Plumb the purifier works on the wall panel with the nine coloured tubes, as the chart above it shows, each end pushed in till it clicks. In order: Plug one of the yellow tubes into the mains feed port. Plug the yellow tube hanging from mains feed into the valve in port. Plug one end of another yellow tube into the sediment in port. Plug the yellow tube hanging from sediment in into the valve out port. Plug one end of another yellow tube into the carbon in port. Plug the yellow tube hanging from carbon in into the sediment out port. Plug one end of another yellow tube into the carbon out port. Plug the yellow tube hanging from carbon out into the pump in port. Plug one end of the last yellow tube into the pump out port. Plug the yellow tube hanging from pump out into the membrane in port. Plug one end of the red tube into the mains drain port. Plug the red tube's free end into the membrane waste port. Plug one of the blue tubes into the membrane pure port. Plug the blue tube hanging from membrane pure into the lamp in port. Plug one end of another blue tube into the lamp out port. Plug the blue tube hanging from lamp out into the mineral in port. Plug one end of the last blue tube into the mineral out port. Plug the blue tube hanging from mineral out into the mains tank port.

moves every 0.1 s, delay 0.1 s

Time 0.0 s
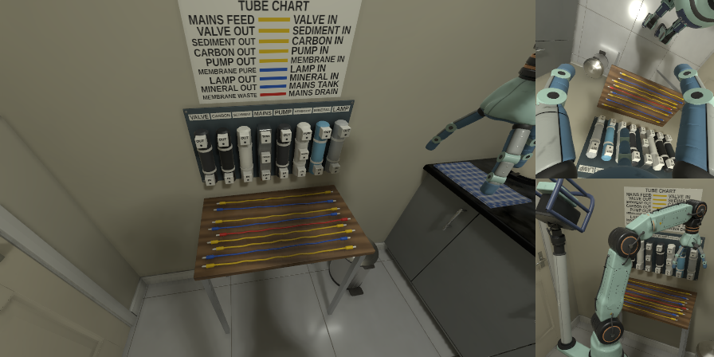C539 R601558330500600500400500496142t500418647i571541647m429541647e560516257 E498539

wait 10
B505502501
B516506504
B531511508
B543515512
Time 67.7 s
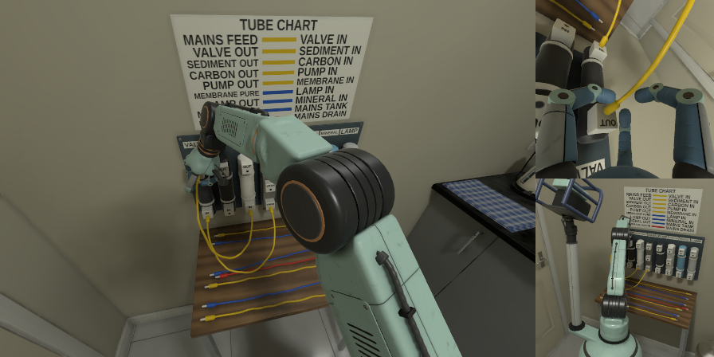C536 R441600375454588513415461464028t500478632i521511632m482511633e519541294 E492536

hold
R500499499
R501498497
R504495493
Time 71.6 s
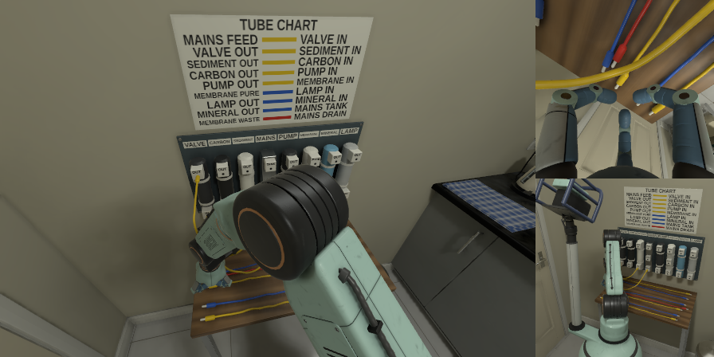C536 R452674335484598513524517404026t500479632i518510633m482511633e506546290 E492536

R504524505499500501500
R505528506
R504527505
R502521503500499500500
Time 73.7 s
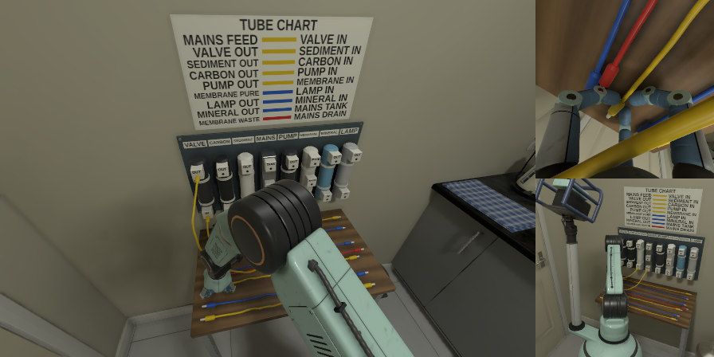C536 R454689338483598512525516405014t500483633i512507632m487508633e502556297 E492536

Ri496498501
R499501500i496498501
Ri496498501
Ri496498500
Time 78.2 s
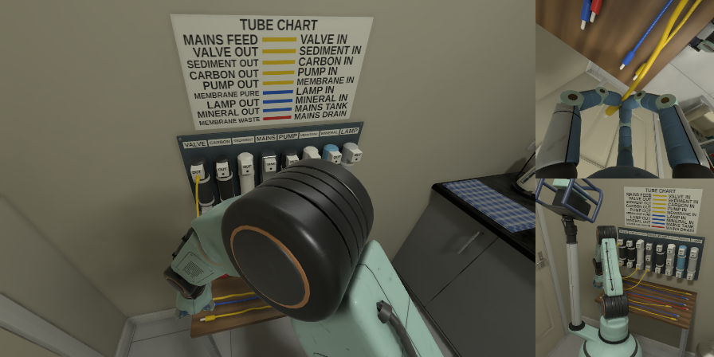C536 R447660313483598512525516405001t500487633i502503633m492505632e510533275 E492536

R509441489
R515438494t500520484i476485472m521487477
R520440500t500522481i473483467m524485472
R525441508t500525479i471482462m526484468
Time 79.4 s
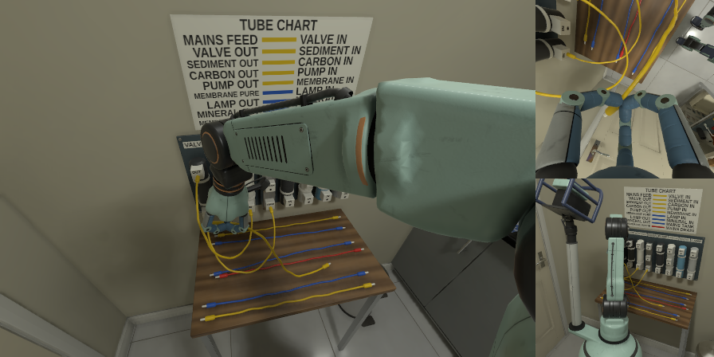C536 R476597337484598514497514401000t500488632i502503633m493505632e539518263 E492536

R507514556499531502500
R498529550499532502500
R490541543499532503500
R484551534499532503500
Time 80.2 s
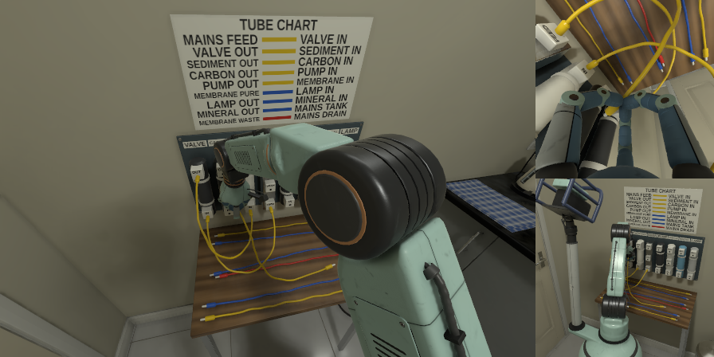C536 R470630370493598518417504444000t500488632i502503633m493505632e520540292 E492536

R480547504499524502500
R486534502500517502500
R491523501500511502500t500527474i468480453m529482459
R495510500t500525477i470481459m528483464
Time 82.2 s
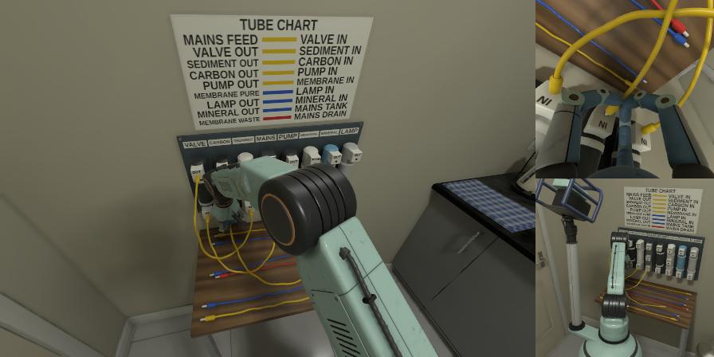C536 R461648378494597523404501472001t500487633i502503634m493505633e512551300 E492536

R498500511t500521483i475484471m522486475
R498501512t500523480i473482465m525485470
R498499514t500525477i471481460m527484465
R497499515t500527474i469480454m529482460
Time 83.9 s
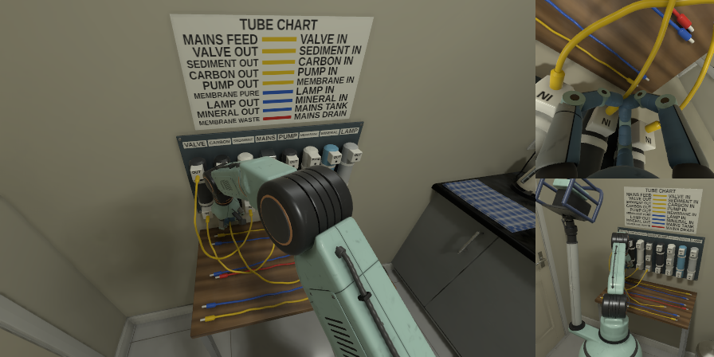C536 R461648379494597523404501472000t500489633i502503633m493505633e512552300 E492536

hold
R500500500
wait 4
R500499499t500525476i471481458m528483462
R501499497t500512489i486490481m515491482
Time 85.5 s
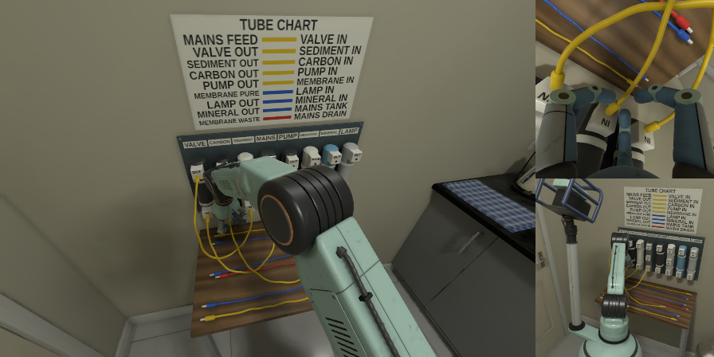C536 R461648379494597523404501472027t500478632i519510633m482511633e512551300 E492536

R500500499i499500500
R500499497
R501495493
R502492489
R506489482
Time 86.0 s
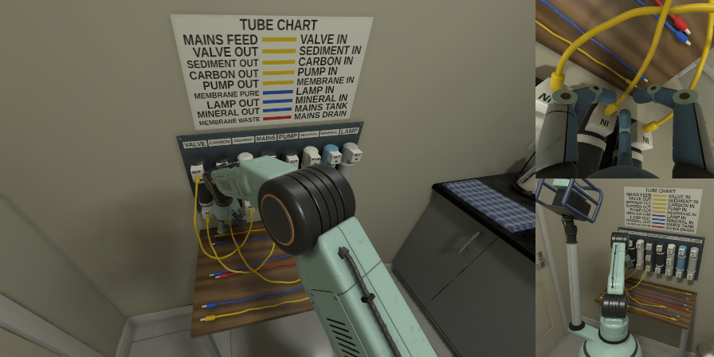C536 R462647377494597523404501472026t500479632i518511633m482511633e513549298 E492536

R512487474
R521486468
R531487465
R541489468500501500500
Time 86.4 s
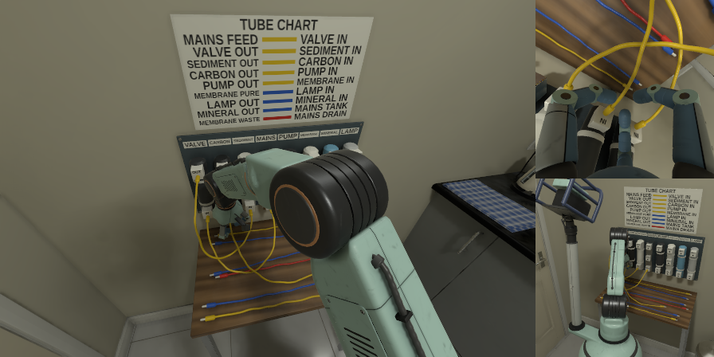C536 R469641365494597523404501472026t500479632i518511633m482511633e521536288 E492536

R550492473499503499500
R557497480498508499500
R559502488498514499500
R560508494498520499500
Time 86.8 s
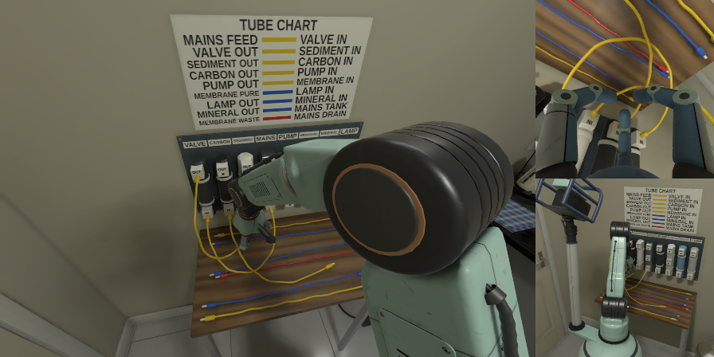C536 R491639355496597523402501480026t500479632i518511633m482511633e532526280 E492536

R560514499497525499500
R559520503497528499500
R557524506498529499500
R556527507498529499500
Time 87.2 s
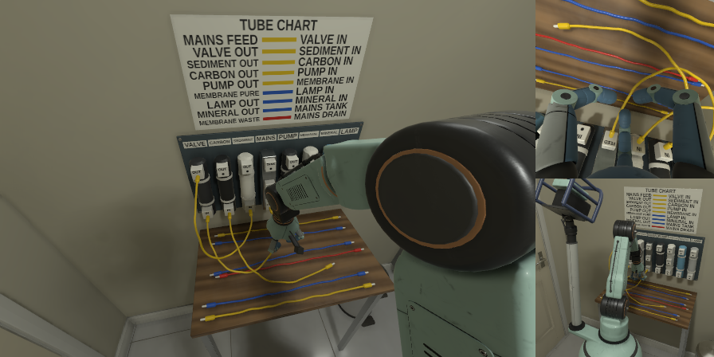C536 R517645355504598519402501518026t500479632i518511633m482511633e539527282 E492536

R554530508497529499500
R552533509497530499500
R552535509498530498500
R547532508498527498500
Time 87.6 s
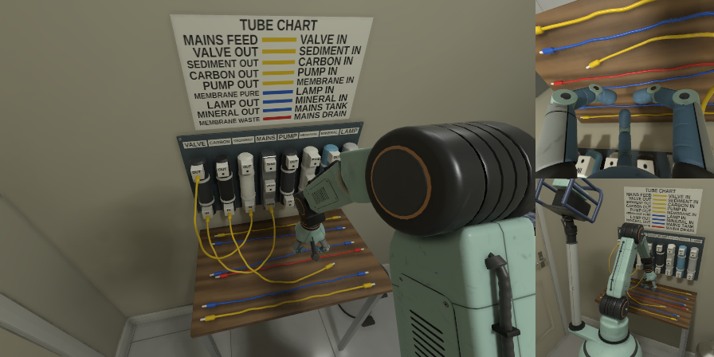C536 R541659358512599511419503559026t500479632i518511633m482511633e544534294 E492536

R541529507498524499500
R531523506499518499500
R521516504500512499500
R511508502500507500500
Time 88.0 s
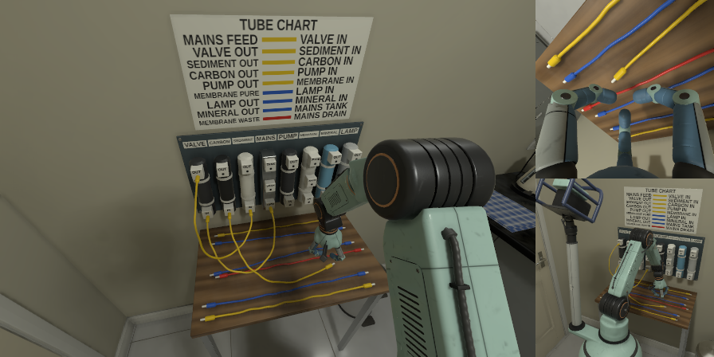C536 R557671361516599504442506581026t500479632i518511633m482511633e549542303 E492536

R504503501
hold
hold
hold
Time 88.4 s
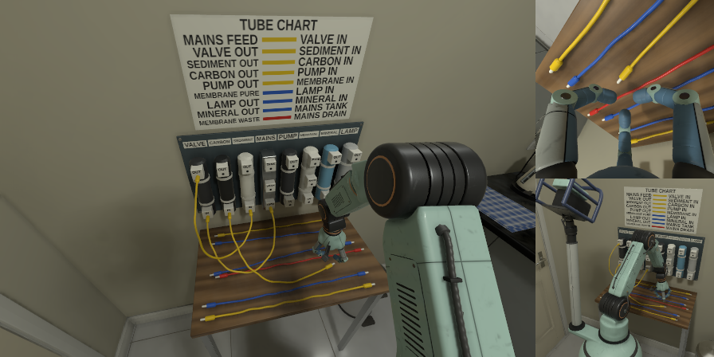C536 R559672361516599503445506583026t500479632i518511633m482511633e549543304 E492536

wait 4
R500500499
hold
hold
R499501499
R497507498500501500500
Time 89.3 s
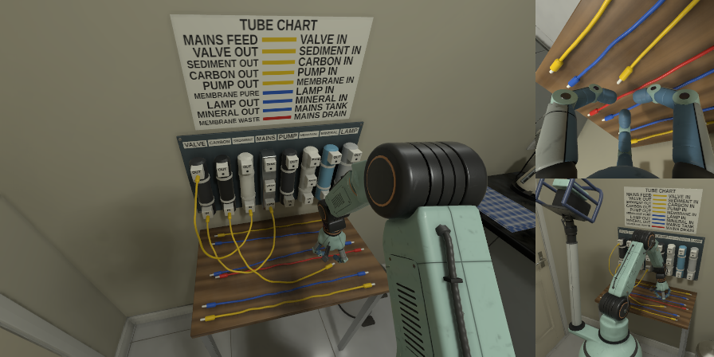C536 R559672361516599503445506583026t500479632i518511633m482511633e549542304 E492536

R494515496500502500500
R491523493500503500500
R489528492500504500500
R491527494500503500500
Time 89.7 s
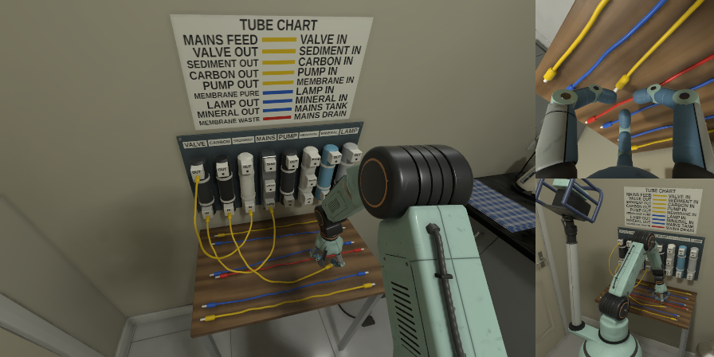C536 R556680358516599503448506585026t500479632i518511633m482511633e547547308 E492536

R495523496500502500500
R498516498
R500510499
R500505500
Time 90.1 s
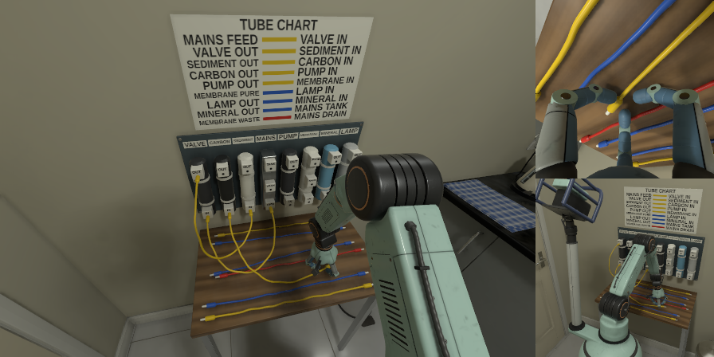C536 R554689357516599502450506587026t500479632i518511633m482511633e546552311 E492536

hold
hold
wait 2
R502501501t500505500i496498501m504497500
R503501501
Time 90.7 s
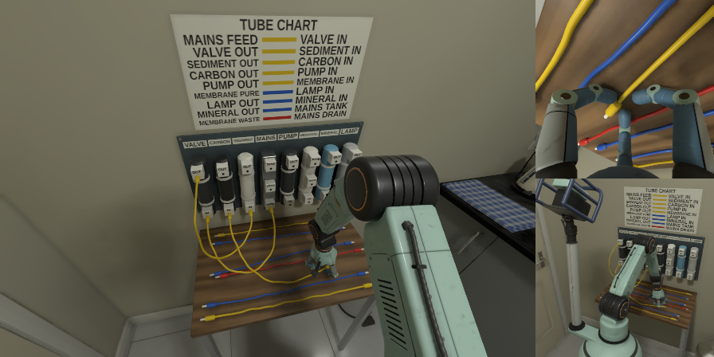C536 R553689357516599502450506587025t500479632i518510632m482511633e546552312 E492536

R502501501i496498501m504497500
Rt500504500i496498500m505498500
Rt500504500i496498500m505498500
Rt500499500i496498501m501500500
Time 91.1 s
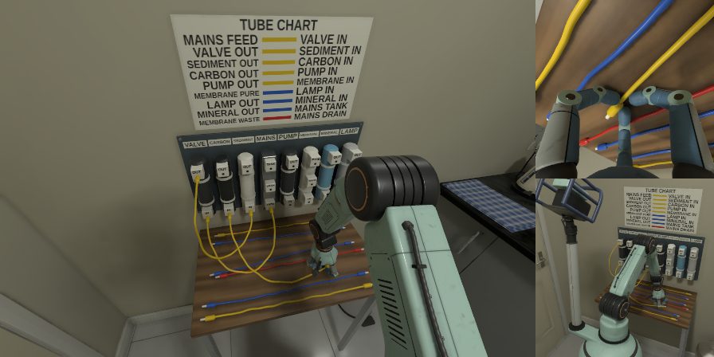C536 R554689357516599502450506587014t500485633i512507632m487508633e547552312 E492536

Ri496498501
R500501500i496497500
Rt500499500i496497500
Ri496497500m499500500
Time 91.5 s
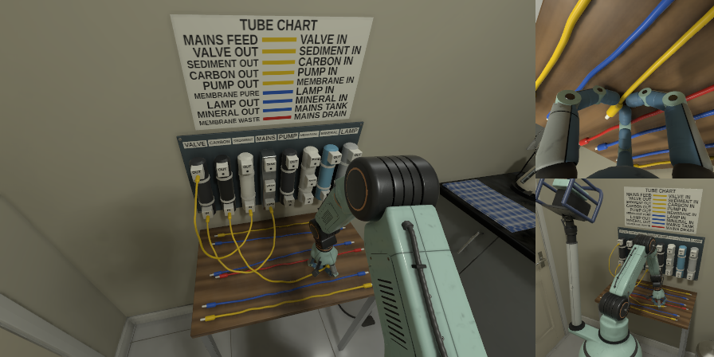C536 R554689357516599502450506587011t500483633i508505633m487508633e547552312 E492536

Ri496497500
Ri496497500
Ri495497500
Rt500507497i493496494m508495495
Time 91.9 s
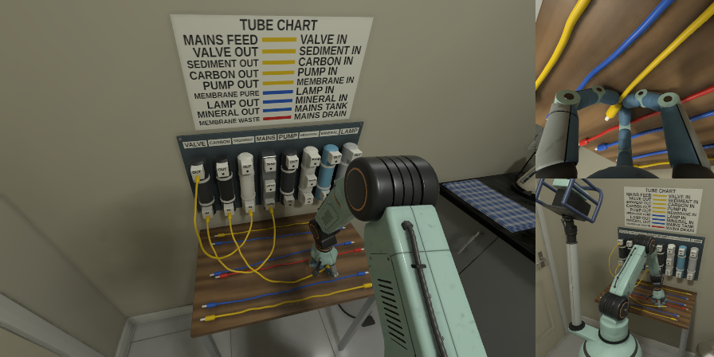C536 R554689357516599502450506587009t500482633i504502633m487508633e547552312 E492536

Rt500519487i480489477m522487480
Rt500527477i472484458m530482464
Rt500527475i470482455m529483464
Rt500524480i472483463m526485469
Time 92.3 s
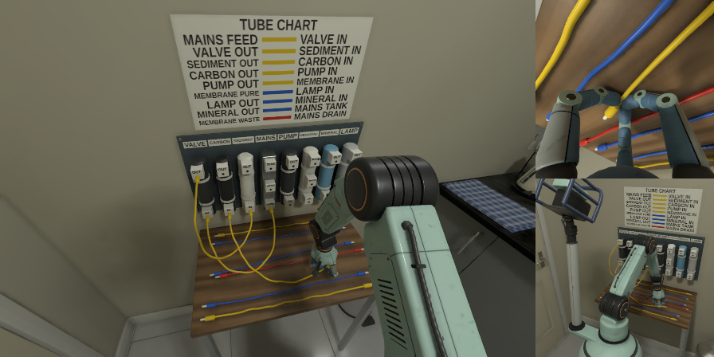C536 R554690357516599502450506587001t500487631i503502631m493505630e547552312 E492536

Rt500521484i474484469m523486474
Rt500518487i476486475m520488479
Rt500515490i479487480m517490484
R500498500t500515491i480488482m515490485
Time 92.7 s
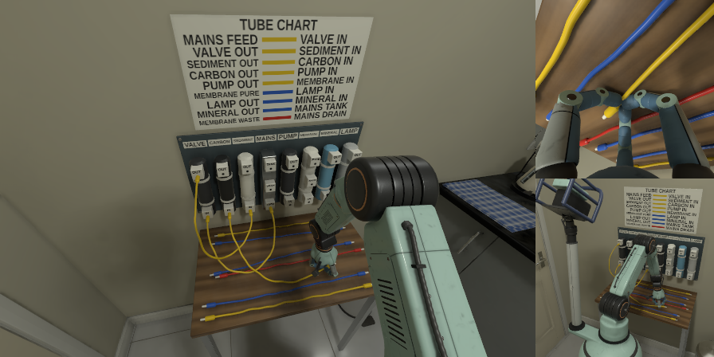C536 R554690357516599502450506587001t500487632i503502632m493505631e547552312 E492536

R499494500t500515490m516490485
R495487501500498500500
R490479502501495500500i480487480
R483469503501491500500
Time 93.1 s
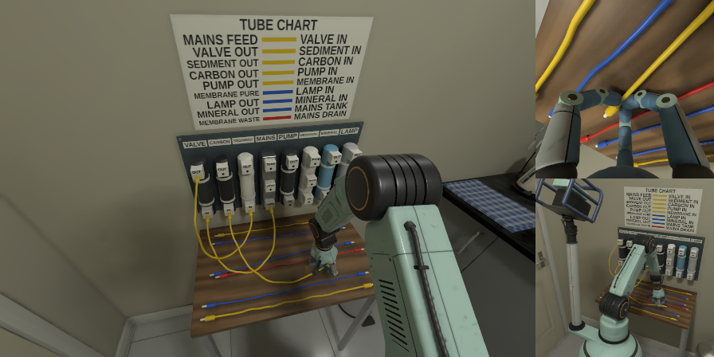C536 R553686358516599503449506586001t500487633i503503633m493505632e546548309 E492536

R475461505500486500500
R469455508501482500500
R465452510501479500500
R463451511501478500500
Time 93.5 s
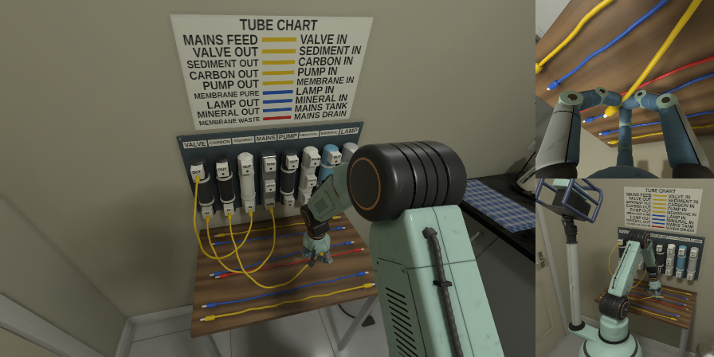C536 R541668360515599508431505572001t500487632i503503633m493505632e541538298 E492536

R461450512501477500500t500518486i477486475m519488479
R461451512501477501500t500521484i474484470m522486475
R460452511501478501500t500523481i472483465m525485470
R459453512501478500500t500525477i470482459m527483465
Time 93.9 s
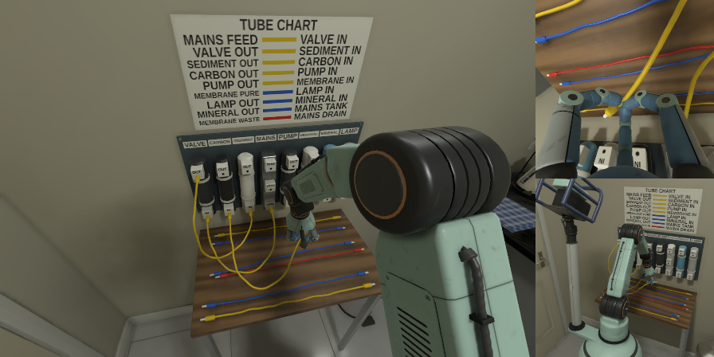C536 R524646365511598514410503544001t500487632i503503633m493505632e538531289 E492536

R458454512501478500500t500527475i468481454m529482460
R458455512501477501500t500528473i468480451m530482457
R458455511501478501500
R458454511501478500500t500527474i468480453m529482459
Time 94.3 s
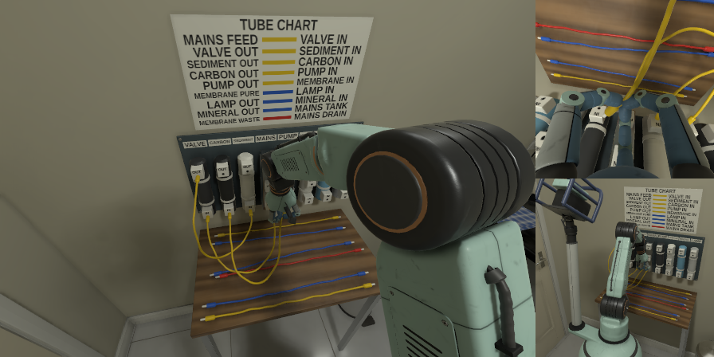C536 R506626370505598519401503512000t500489632i503503632m493505632e534529285 E492536

R458455511501478500500i468480454
R462460510501480501500t500528473i467480451m530482457
R468466508501483501500
R476475506501487501500m530482456
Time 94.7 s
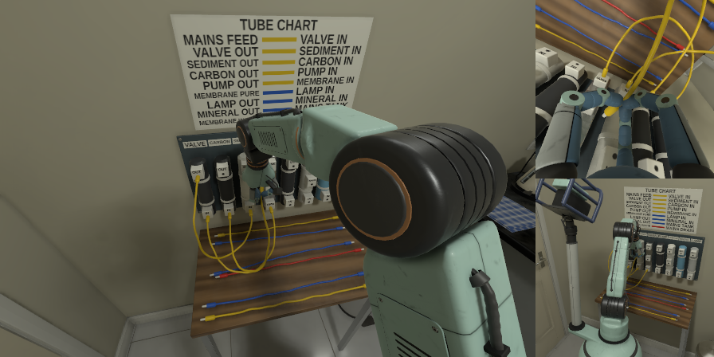C536 R488607375499598521402503481000t500489632i503503633m493505632e529531286 E492536

R484484504500491500500t500528472
R492492503500496500500
R498498501t500526475i468480456m529482461
Rt500523479i471481462m526484467
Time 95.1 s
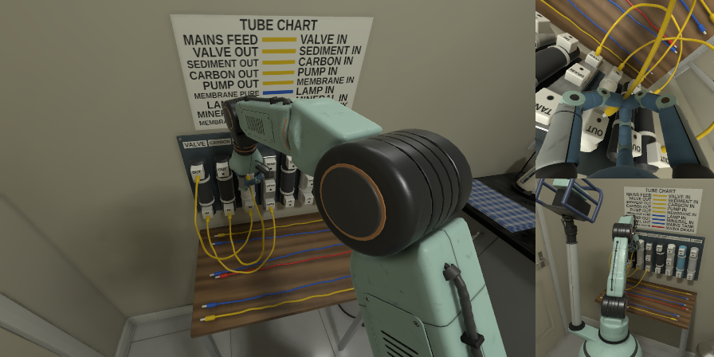C536 R482601376496598521405503470000t500489632i503503633m493505632e528533287 E492536

Rt500520483i473483469m523485473
Rt500517487i476485476m520487479
Rt500515489i479486480m517489483
Ri479486479
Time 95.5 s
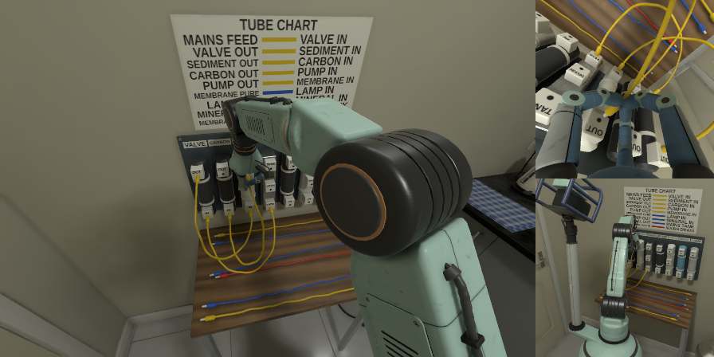C536 R482601376496598521405503470000t500488633i503503634m493505633e528533287 E492536

Rt500516488m518489482
hold
hold
hold
R500498505503499501500
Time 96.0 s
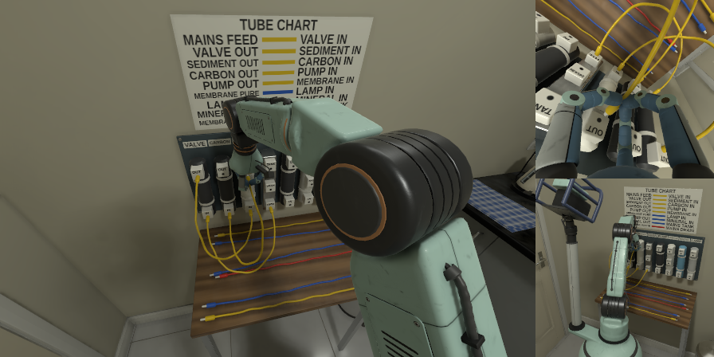C536 R482601376496598521405503470001t500488634i503503634m493505633e528533287 E492536

R501497509505499501500
R501498509
R499499508
R498500508
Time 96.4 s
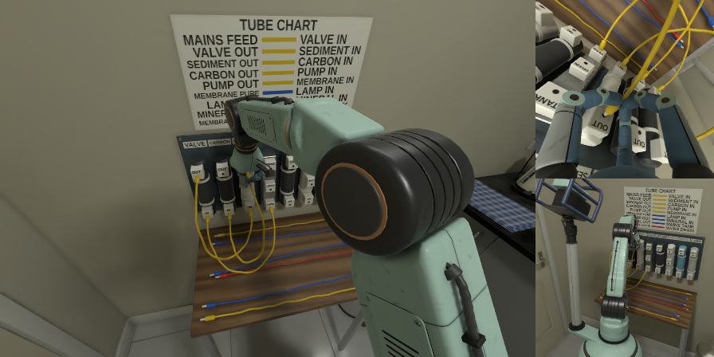C536 R482600380495597525405503470001t500488634i503503634m493505633e528533288 E492536

R498500507
R499500508
R499500509t500518486i477485476m519488479
R498501512t500521483i475483471m522486475
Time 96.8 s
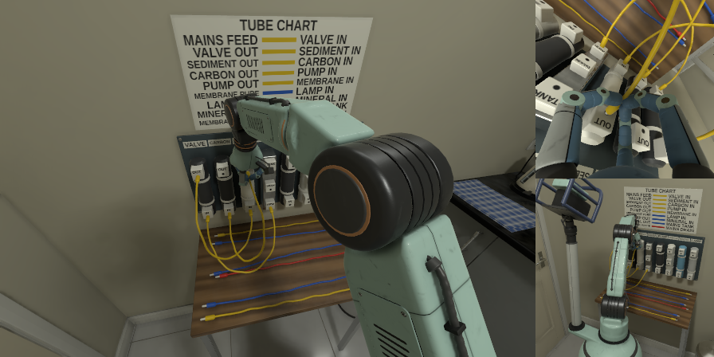C536 R482600383495597525405503470001t500488634i503503634m493505633e526536291 E492536

R497501513t500523480i472482465m525484470
R497499514t500525477i470481460m527483465
R497501515t500527474i469480454m529482460
R497500514t500529471i467479449m530481455
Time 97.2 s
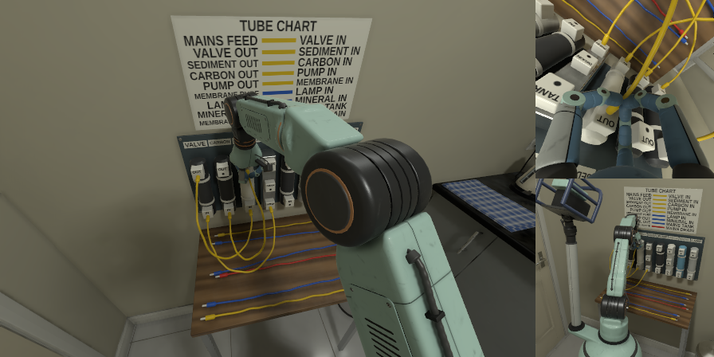C536 R481601386496597524405503470000t500488633i503503634m493505633e525538295 E492536

R497500513
R498500508
R499500503
R500500499
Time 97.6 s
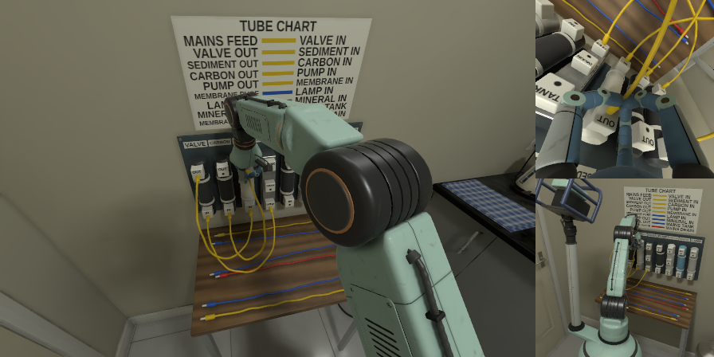C536 R482601385495597525405503470000t500489633i503504634m493505633e526537293 E492536

R500500497
R500500497
Rt500526474i469480455m529482460
Rt500524477i470481460m527483465
Rt500526474i469480454m529482459
R500500499t500528470i467479448m531481454
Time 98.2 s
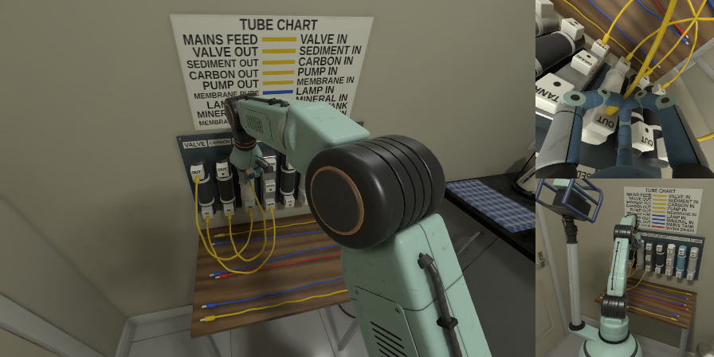C536 R482601384495597525405503470000t500489633i503503633m493505633e526536291 E492536

hold
Rt500528471i467479449
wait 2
Rt500523478i472482461m526484465
R500500497t500508491i490493485m511493486
R500500496t500493499i511504498m492503498
Rt500490500i516507499m489506500
Rt500490501i519507501
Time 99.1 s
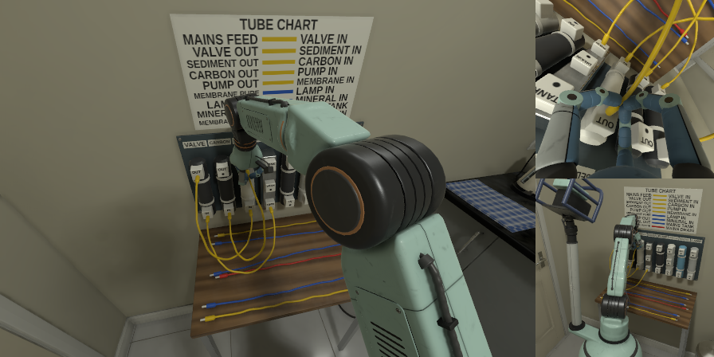C536 R482601383495597525405503470011t500483632i509506631m489507631e526536291 E492536

Rt500494501i512506502m493504502
Rt500499500i503502501
R500500501
hold
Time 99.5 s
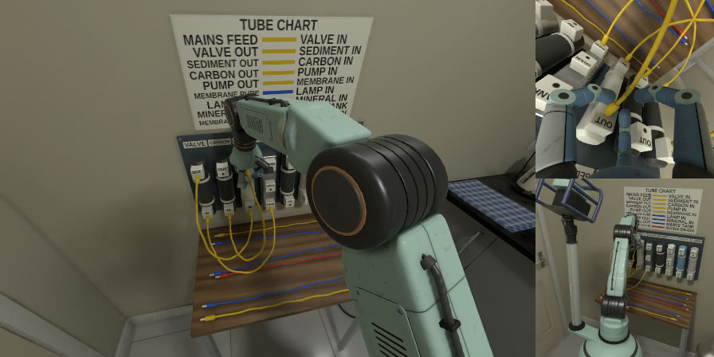C536 R482601383495597525405503470027t500478633i519511633m482511633e526535291 E492536

hold
R500499498
R501497496
R502494490
R503492484
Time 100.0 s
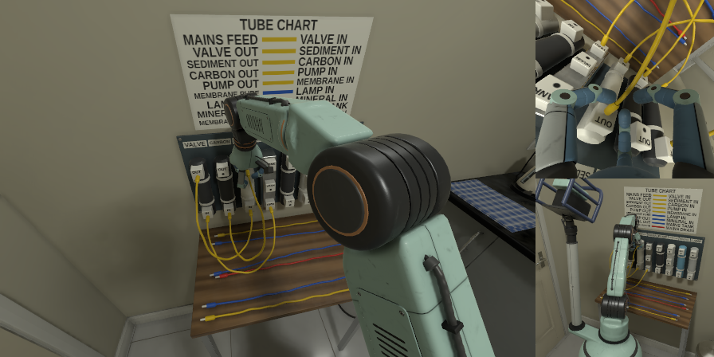C536 R482600382495597525405503470027t500479633i519511633m482511633e527534289 E492536

R503490474500499500500
R503491463499499500500
R501497452498497501500
R498505444496496501500
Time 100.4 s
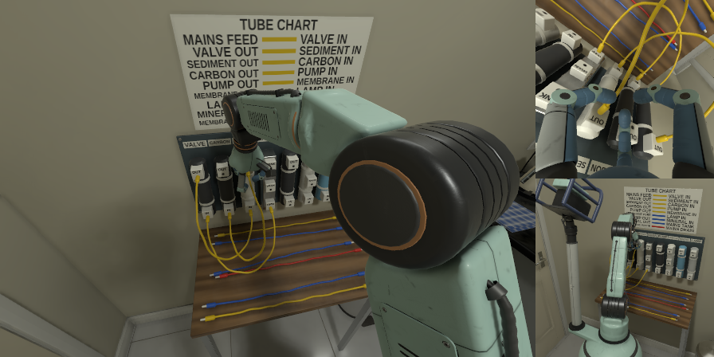C536 R483596369494597525405503468027t500479633i519511633m482511633e532525277 E492536

R495514442494495501500
R491522443493493501500
R487530445493492501500
R486535449493492501500
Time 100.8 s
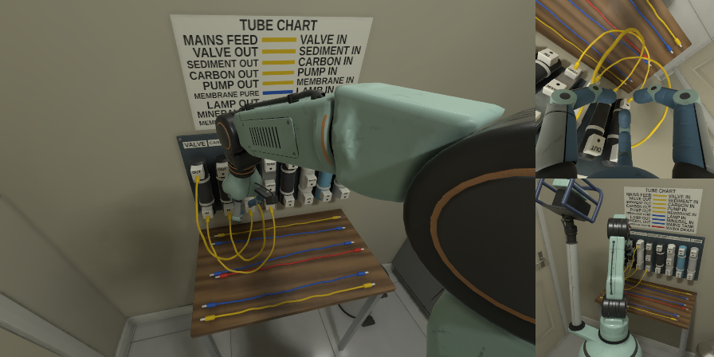C536 R480603344491598517408498460027t500479633i519511633m482511633e537519265 E492536

R485541453493493501500
R484545455493493502500
R483548461493492502500
R483552466493492502500
